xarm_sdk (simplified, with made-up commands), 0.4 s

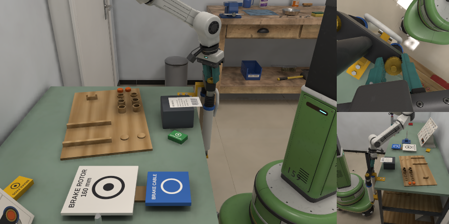R 238 -306 110, -22 -9 -97, -36 93 0, 30. Base. Camera 840 590 558, -36 -79 -49, -91 42 0
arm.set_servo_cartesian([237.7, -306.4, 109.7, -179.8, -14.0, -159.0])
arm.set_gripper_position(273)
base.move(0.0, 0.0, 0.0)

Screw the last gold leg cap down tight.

arm.set_servo_cartesian([238.0, -307.0, 109.5, -179.9, -14.0, -171.1])
arm.set_gripper_position(182)
base.move(0.1, 0.0, 0.0)
